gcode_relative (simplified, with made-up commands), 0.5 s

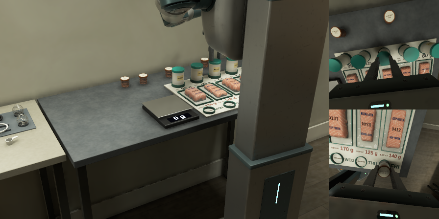R 327 -432 72, 0 0 -100, 9 -100 0, 42. L 600 -219 111, 0 0 -100, 9 -100 0, 36. Base. Camera -921 709 761, 81 -35 -47, -40 -92 -1

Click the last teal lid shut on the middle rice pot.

T1 G91 G1 X0.0 Y0.0 Z0.0 A0.0 B0.0 C0.0 S34.0
T2 G91 G1 X-0.8 Y-0.3 Z-15.9
